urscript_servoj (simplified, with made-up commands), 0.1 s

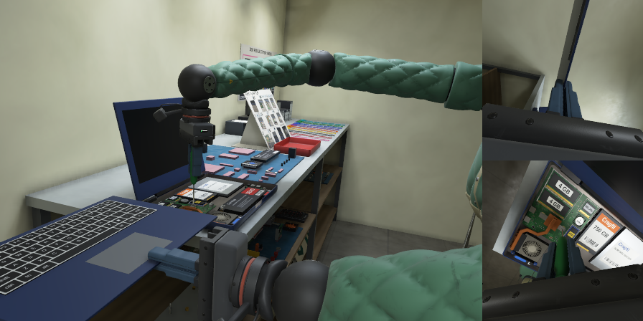R joints 95 3 -99 75 -83 83 -156, 809 236 106, 0 0 -100, 74 -67 0, 17. L joints 63 97 -95 122 -57 -40 49, 654 613 89, 100 0 0, 0 0 100, 3. Torso joints 601. Base. Camera 392 999 343, 35 -91 -23, -93 -37 6
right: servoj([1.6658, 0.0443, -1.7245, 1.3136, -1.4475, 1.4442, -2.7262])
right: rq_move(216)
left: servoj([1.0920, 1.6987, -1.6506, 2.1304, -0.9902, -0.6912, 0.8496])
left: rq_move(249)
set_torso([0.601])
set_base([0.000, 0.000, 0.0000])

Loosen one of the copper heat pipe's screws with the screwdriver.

right: servoj([1.6669, 0.0443, -1.7250, 1.3147, -1.4459, 1.4452, -2.7080])
right: rq_move(255)
left: servoj([1.0922, 1.6971, -1.6529, 2.1292, -1.0024, -0.7008, 0.8584])
left: rq_move(255)
set_base([0.000, 0.000, 0.0003])
